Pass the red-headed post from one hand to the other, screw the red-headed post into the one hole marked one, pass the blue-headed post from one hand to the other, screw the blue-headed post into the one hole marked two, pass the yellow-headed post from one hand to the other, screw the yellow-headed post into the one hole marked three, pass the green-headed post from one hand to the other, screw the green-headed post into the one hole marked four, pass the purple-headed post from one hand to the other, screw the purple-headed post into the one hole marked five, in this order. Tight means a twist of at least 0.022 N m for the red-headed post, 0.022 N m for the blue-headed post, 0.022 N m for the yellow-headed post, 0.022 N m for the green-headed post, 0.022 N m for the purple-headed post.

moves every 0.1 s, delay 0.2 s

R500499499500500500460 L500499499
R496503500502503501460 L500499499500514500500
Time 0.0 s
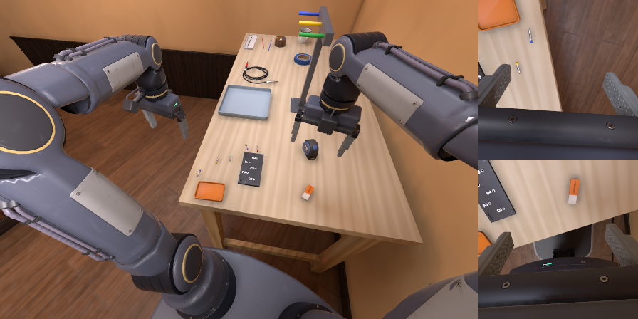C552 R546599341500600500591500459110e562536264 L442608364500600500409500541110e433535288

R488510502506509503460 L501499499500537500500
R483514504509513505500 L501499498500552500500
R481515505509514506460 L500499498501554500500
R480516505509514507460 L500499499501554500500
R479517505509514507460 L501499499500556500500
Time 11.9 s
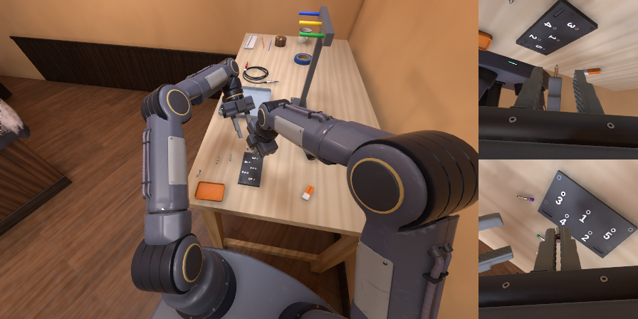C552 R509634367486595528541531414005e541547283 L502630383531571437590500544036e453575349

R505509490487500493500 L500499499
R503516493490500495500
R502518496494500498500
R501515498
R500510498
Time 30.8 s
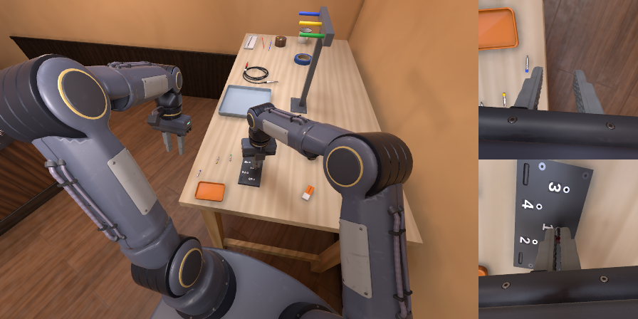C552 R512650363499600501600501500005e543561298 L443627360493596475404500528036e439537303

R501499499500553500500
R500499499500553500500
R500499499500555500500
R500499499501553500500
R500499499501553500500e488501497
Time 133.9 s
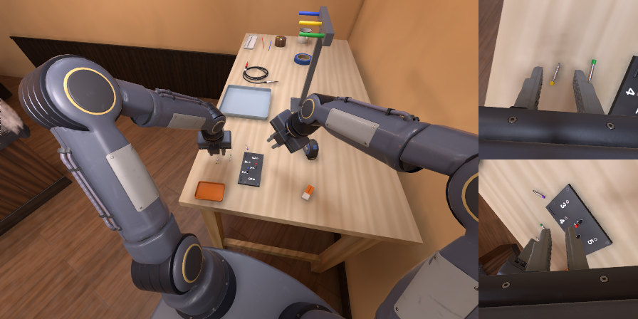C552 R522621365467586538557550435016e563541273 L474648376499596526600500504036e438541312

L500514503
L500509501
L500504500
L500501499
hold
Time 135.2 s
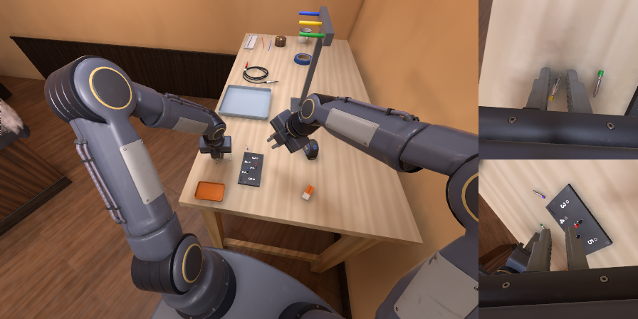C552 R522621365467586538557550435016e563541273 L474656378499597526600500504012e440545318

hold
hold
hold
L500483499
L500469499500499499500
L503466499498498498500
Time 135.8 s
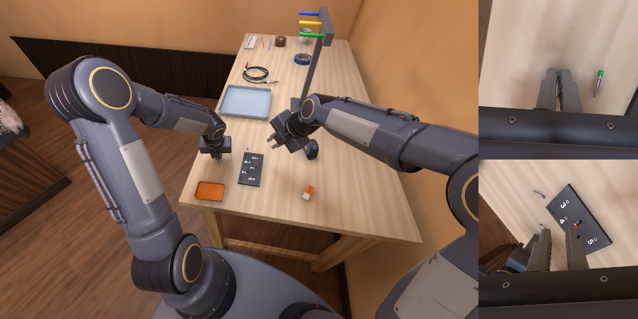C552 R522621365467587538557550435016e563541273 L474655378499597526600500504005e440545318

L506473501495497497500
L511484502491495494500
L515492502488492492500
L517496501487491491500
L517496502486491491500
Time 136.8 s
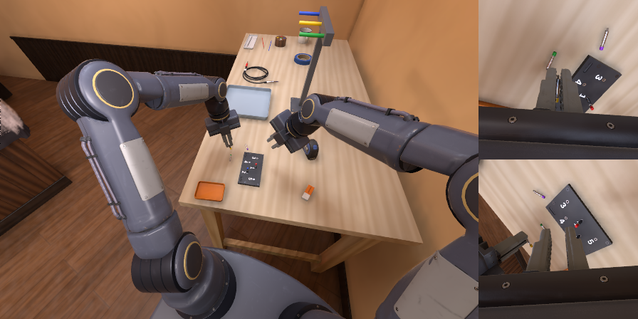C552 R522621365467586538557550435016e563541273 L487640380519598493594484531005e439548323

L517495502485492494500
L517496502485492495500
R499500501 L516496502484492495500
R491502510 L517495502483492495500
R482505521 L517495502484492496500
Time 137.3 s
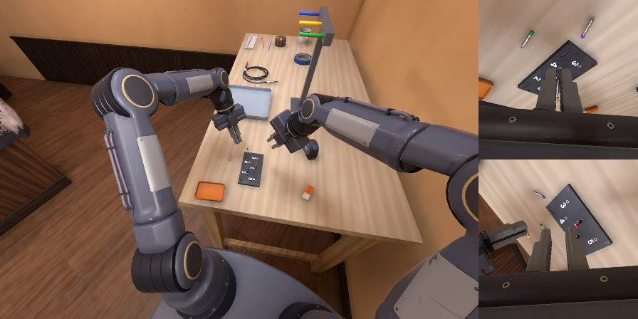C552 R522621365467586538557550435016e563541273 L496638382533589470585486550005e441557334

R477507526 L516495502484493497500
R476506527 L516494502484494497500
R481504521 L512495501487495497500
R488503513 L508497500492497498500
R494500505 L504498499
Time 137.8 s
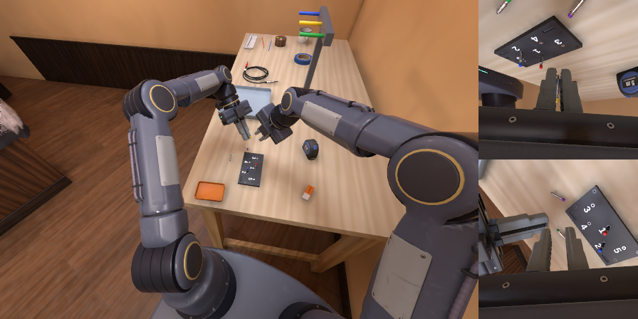C552 R512624377467587537557550435016e556547283 L504636384544574449577497564005e446569344

L502498499499499500500
hold
R501499499 L500499499500500500500
R501500499
R499504501
R497508503
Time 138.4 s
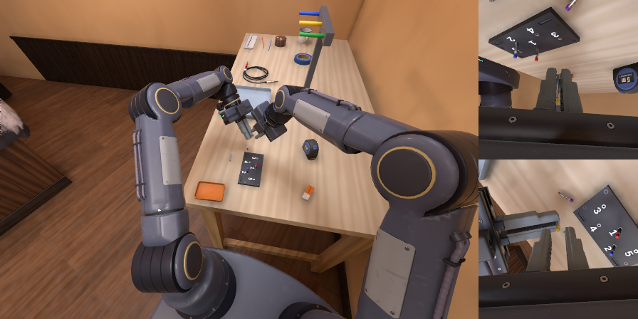C552 R509625379467587538557550435016e553549287 L506635384546571447576500566005e447572346

R496510504
R496511504
R497508502
R499504501
R500501500
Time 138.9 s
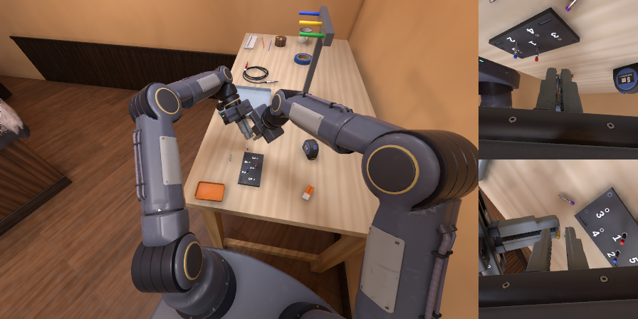C552 R508629382467587538557550435016e552552290 L506635384546571447576500565005e447572346

R500500499
R500499499500500500484
hold
hold
hold
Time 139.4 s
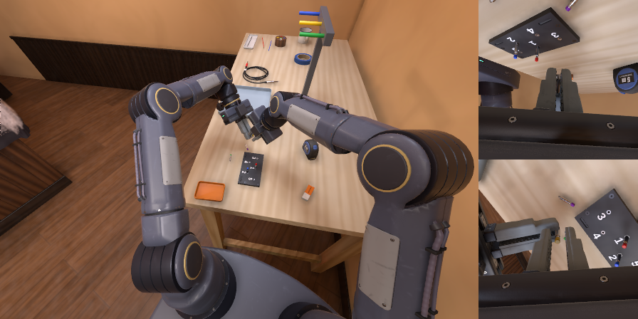C552 R507631382467587538557550435016e551552290 L506635384546571447576500565005e447572346

hold
hold
hold
hold
L500499499500500500531
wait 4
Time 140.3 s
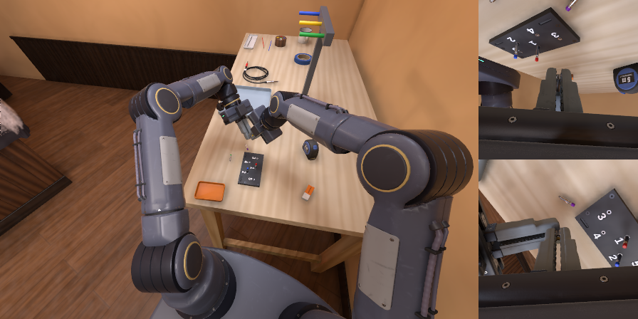C552 R507631382467587538557550435005e551552290 L506635384546571446576500565005e447572346

hold
hold
hold
R502500497498500498500 L498496502
R504503494493500494500 L493490507
R505506492489500490500 L487487514
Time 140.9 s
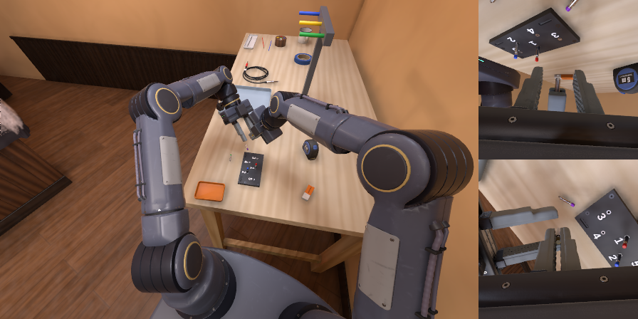C552 R507631382467587538557550435005e551552290 L505635384546571446576500565036e447572346

R506508492488500489500 L483487519
R507507492487500489500 L484490519
R508506491487500489500 L487493515
R507506491488501489500 L493497508
R507508491488501489500 L497498502
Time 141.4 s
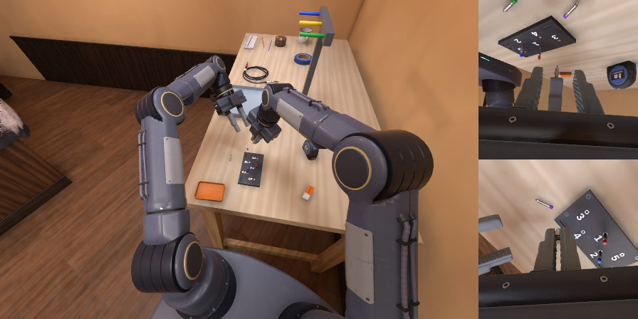C552 R510634379482596520563527427005e544557295 L498630392546571446576500565036e449577349

R506511492490500491500 L500499499
R504516494493500494500
R502517497497500497500
R501515498
R501509498
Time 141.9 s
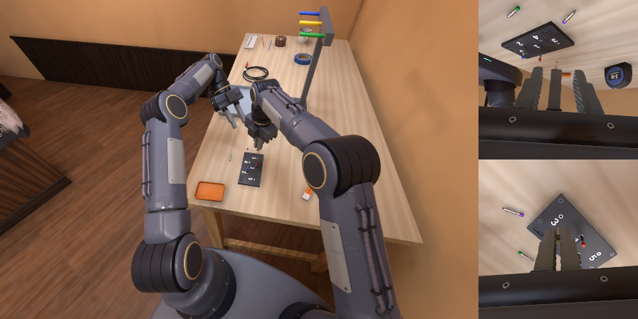C552 R513640375499600501565501424005e536566301 L496629395546571446576500565036e450579350

R501503499
hold
hold
R500499498
hold
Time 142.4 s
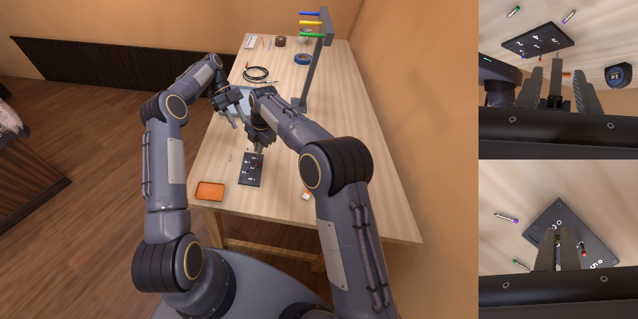C552 R513645375500600500565500424005e536568302 L496629395546571446576500565036e450579350

hold
R501505499
R501510498
R501511498499500501500
R501508498
R501506499500500500500
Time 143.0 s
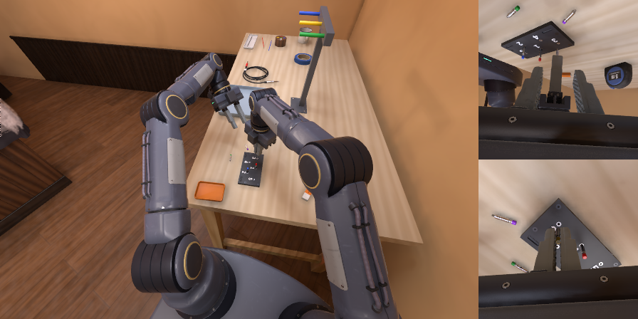C552 R513647375500600501565500424005e536568302 L496629395546571446576500565036e450579350

R501504499
R500502499
R500501498
hold
hold
hold
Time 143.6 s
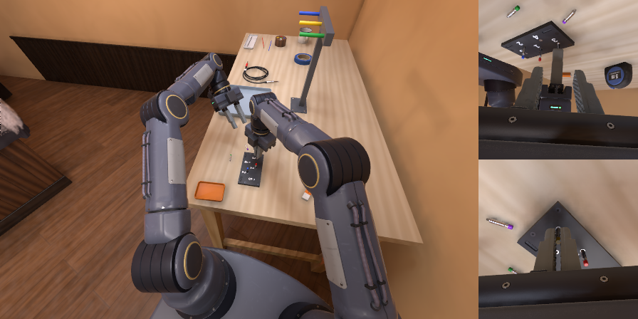C552 R514650375500600500565500424005e536570303 L496629395546571446576500565036e450579350

R500501498500521500500 L484496495500499501500
R500501498500542500500 L468493491500498503500
R500501498500550500500 L468493492498494506500
R500501498500549500500 L480496494496491510500
R500501498500549500500 L487498496495489512500
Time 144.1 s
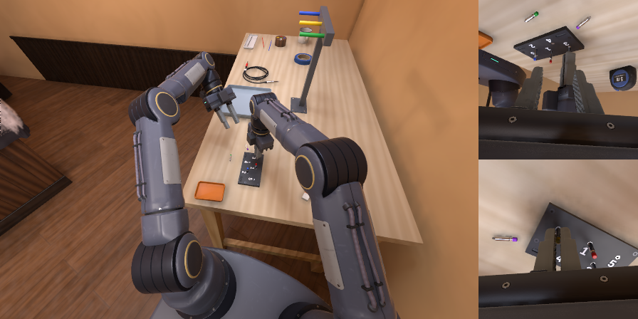C552 R514650375500600500530500405005e534569302 L488627393546572447574503567036e445576348

R500501498500551499500 L489498496495488513500
R500501498500551500500 L490499497495488513500
R500501498500551500500 L491499497496487514500
R500501498500551500500 L491499496496486514500
R500500499500547500500 L490499496496486513500
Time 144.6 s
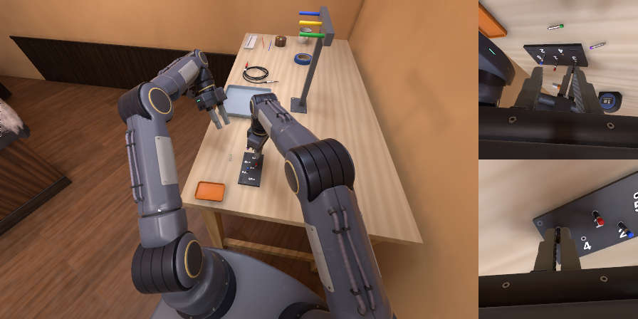C552 R514650375499600500442500419005e529569301 L481627391540577450554524580036e443571345

R500498499500530500500 L490499497496486513500
R500496499 L490499497496487512500
R500495499500502500500 L491499497497486512500
L491499497497486512500
L490498496497486512500
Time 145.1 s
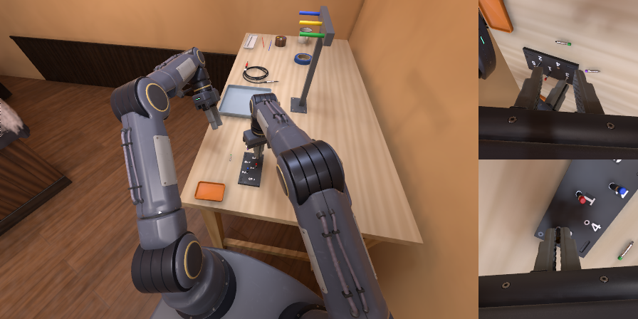C552 R514650375500600500408500461005e525570300 L475627390534582453524541588036e443566341

L491498496497487512500
L494499497499492507500
L499500498500497502500
hold
hold
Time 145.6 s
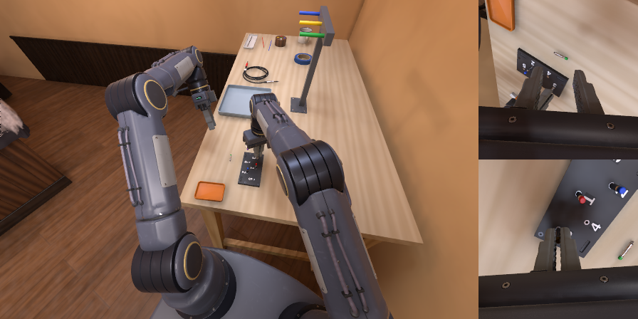C552 R514650375500600500408500461005e525570300 L471627389528585456497547588036e444562338

R500499498
hold
L500499499
hold
R501499499500500500511 L500499499500500501500
L497499498499495504500
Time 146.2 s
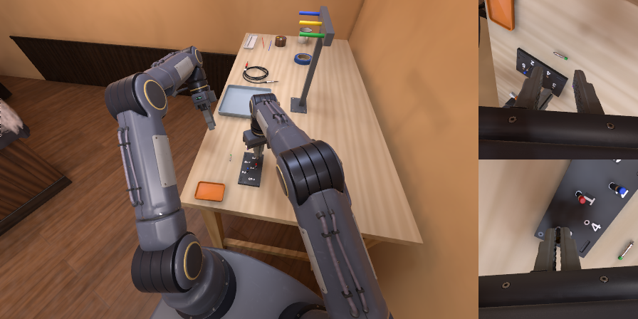C552 R514650375500600500408500461005e525570300 L471627389528585456497547588036e444562338

L493499497498489509500
L491499496498485511500
R500499499500498500500 L491498497499485511500
R500500498500482500500 L490498497499485512500
R501500498500461500500 L490498497499484512500
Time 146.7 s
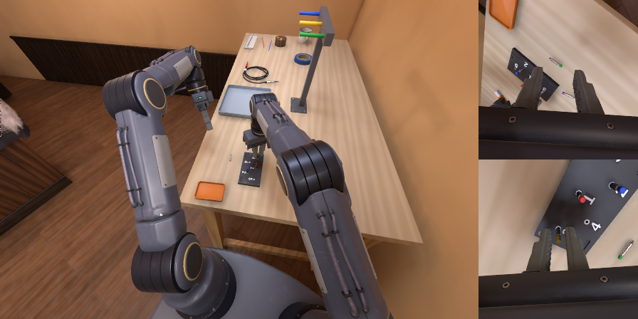C552 R514650375500600500408500461016e525570300 L468627388525587458476547585036e444560337

R501499499500449500500 L490499496498484511500
R500499499500447500500 L490499497499485511500
R500499499500446500500 L490499497500484511500
R501499498500445500500 L491498496500484511500
R500499498500446500500 L490498497500484510500
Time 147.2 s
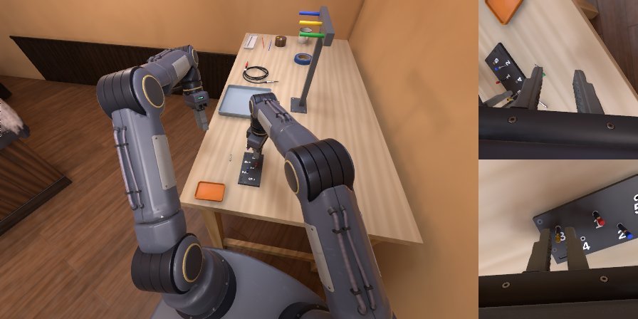C552 R513650375500600500463500407016e529569301 L462627388517591462443540572036e445556334

R501500499500447500500 L490499497500484510500
R501499499500447500500 L490499497500484510500
R501499499500448500500 L491498497501484510500
R500499498500446500500 L491498497501484510500
R500499498500447500500 L490499497501484510500
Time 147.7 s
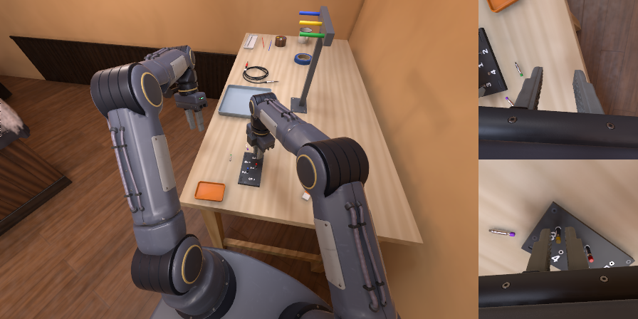C552 R514650375500600500560500420016e535569302 L456627386510594466418527550036e446553330

R500499499500447500500 L490499497501484509500
R500499499500446500500 L491498497502483509500
R501500499500446500500 L490498497502483509500
R501500499500446500500 L491498497502484509500
R501499499500446500500 L492499497502487507500
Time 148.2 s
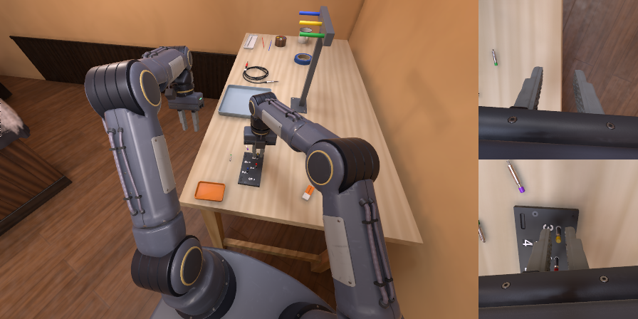C552 R514650375500600500600500508016e540570304 L451626385503596471403510522036e447550327

R500499498500447500500 L495499497502491505500
R500499498500447500500 L497498498501495503500
R500499499500445500500
R501499499500447500500
R501500499500447500500
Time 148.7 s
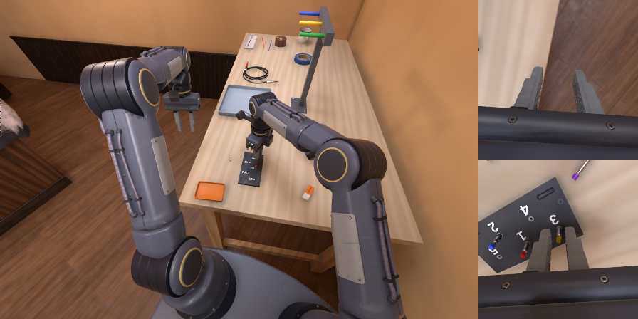C552 R514650375500600500546500589016e545572306 L448626385499596473400500504036e448548325

R500500498500446500500
R501499499500446500500
R501499499501446500500
R500499499501446500500
R500499499500446500500
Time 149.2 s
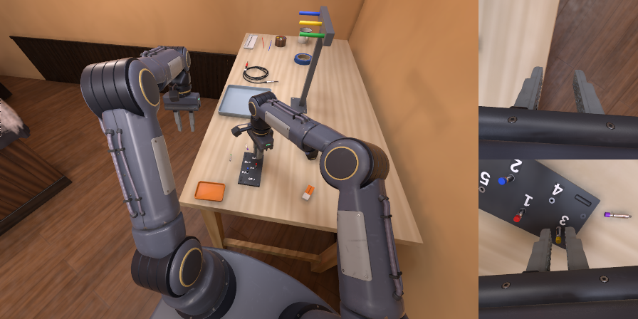C552 R514650375500600500450501586016e549574307 L448626385499596473400500504036e448548325

R501499499500447500500
R501499499500446500500
R501499498500448500500
R500499499500465500500
R500499499500485500500
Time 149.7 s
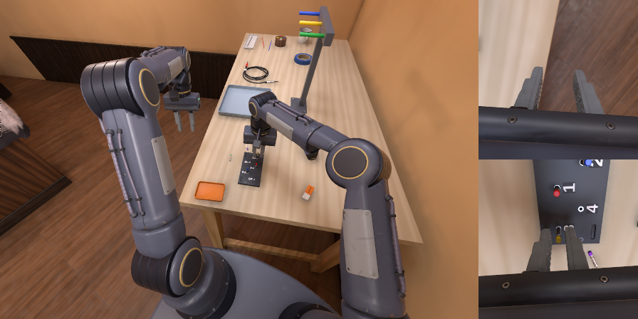C552 R514650375500600500400500503016e553577308 L448626385499596473400500504036e448548325

hold
R501499498500500501484
hold
R500499499
hold
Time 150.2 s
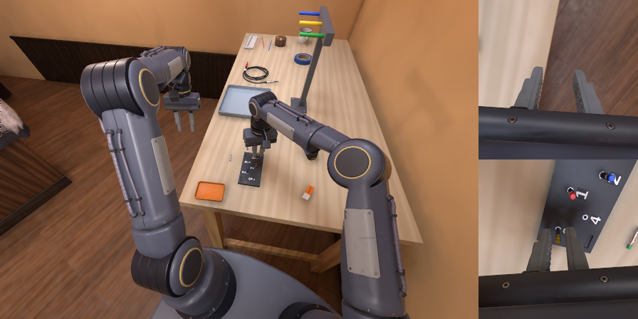C552 R514650375500600500402500480016e554578309 L448626385499596473400500504036e448548325

hold
hold
R501499499500502500500
R501499499500519500500
R500500499500540499500
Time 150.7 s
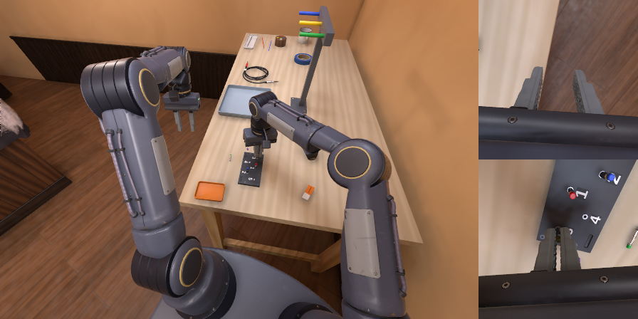C552 R514650375500600500402500481005e554578309 L448626385499596473400500504036e448548325

R500500499500551499500
R500500499501553500500
R501500499501554500500
R501500499500553500500
R501500499500554500500
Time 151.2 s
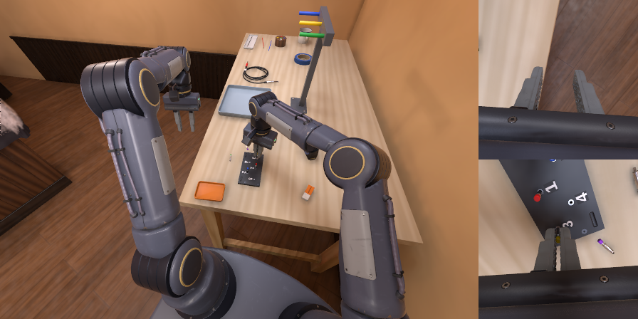C552 R514650375500600500417500556005e551576308 L448626385499596473400500504036e448548325

R501500498500553499500
R500500498500554499500
R500500498500554500500
R501500498500554500500
R500500498499554500500
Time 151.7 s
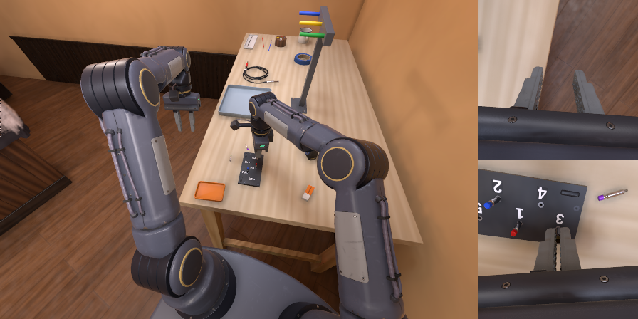C552 R514650375500600500504500600005e547573306 L448626385499596473400500504036e448548325

R500500498499554500500
R500500498500555500500
R500500498500554500500e494500499
R500500498500554500500
R500500498500554500500
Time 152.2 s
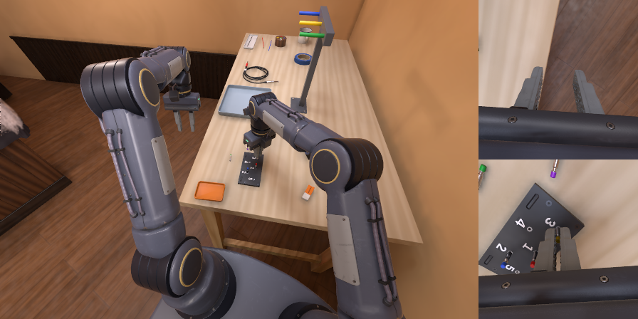C552 R514650375500600500587500550005e542571305 L448626385499596473400500504036e448548325

R500500498500553500500
R500500498500554501500
R500500498500554501500
R500500498499552500500
R500500498499553500500
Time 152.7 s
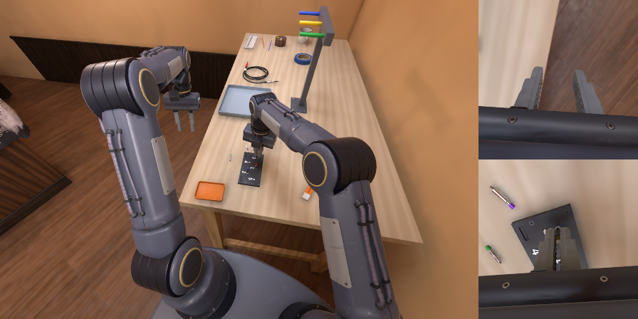C552 R514650375500600500588500452005e538569303 L448626385499596473400500504036e448548325

R500500498500554500500
R500500498500554500500
R500500499500553500500
R500500499500553500500
R500500499500553500500
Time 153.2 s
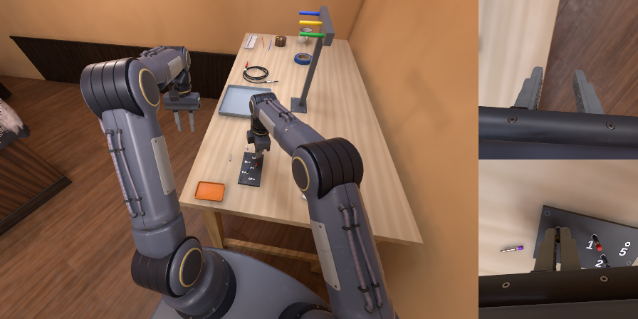C552 R514650375500600500506500400005e533569302 L448626385499596473400500504036e448548325

R500500499500554500500
R500500499501554500500
R500500499501552500511
R500500499500535500500
R500500499500515500500
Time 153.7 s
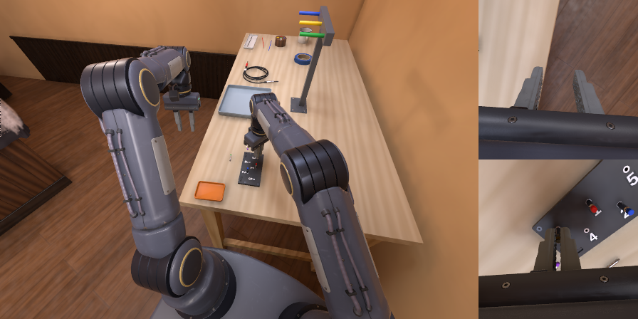C552 R514650375500600500419500441005e527570300 L448626385499596473400500504036e448548325

R500500499500504500500
R501499499
hold
hold
hold
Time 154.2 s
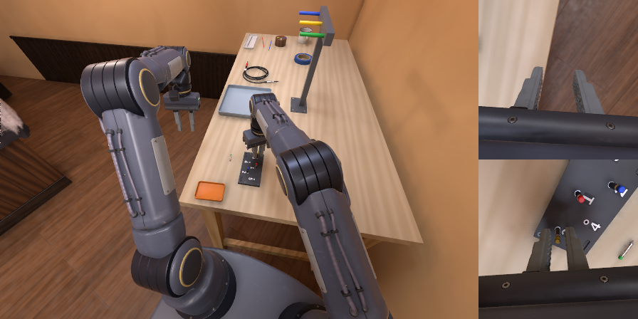C552 R514650375500600500408500462016e525571300 L448626385499596473400500504036e448548325

hold
R500499499500477500500
R500499499500454500500
R501499499500445500500
R501499498500446500500
R500499498500447500500
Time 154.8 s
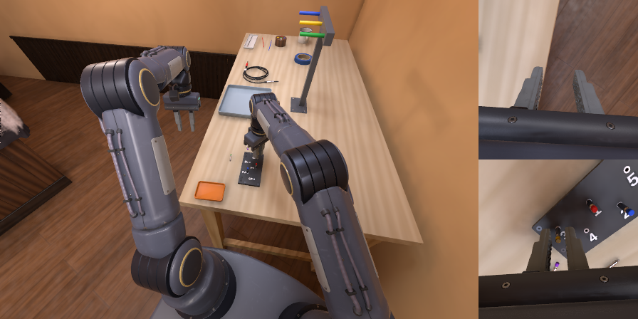C552 R514650375500600500433500426016e527570301 L448626385499596473400500504036e448548325

R500500499500447501500
R500499499500447501500
R501499499500447500500
R500499498500446500500
R501499499500447500500
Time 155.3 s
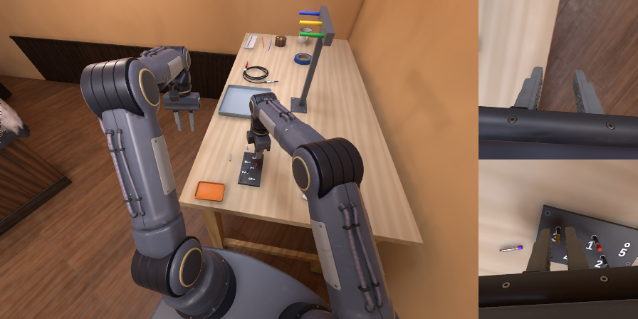C552 R514650375500600500527500404016e533570302 L448626385499596473400500504036e448548325

R501499499500446500500
R501499499500446500500
R500499498500445501500
R500500498500445501500
R501500499500447500500
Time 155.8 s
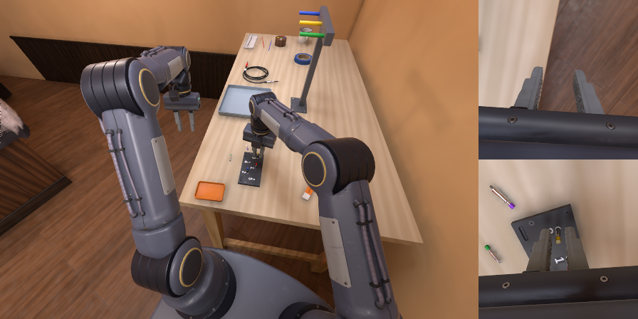C552 R514650375500600500596500472016e538570304 L448626385499596473400500504036e448548325

R500499499500446500500
R500499499500447500500
R501499498500446500500
R501500498500447500500
R501499499501446500500
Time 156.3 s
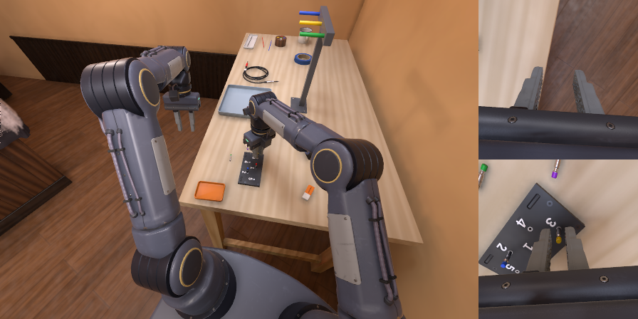C552 R513650375500600499575500567016e543572305 L448626385499596473400500504036e448548325

R500499499501446500500
R500499499500447500500
R500500499500446500500
R501499499500447500500
R501499498500446500500
